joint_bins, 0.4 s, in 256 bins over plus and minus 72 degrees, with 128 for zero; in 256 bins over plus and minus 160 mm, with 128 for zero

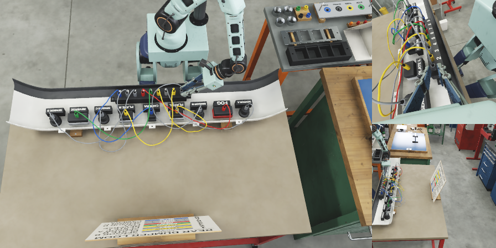R joints -54 26 -8 134 -31 59 162, 263 52 81, 0 -71 -71, -100 0 -1, 22. Torso joints 387. Base. Camera 1014 -67 1397, -41 7 -91, 7 100 5

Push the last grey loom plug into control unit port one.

125 120 131 121 134 144 123 49 128 128 128 128
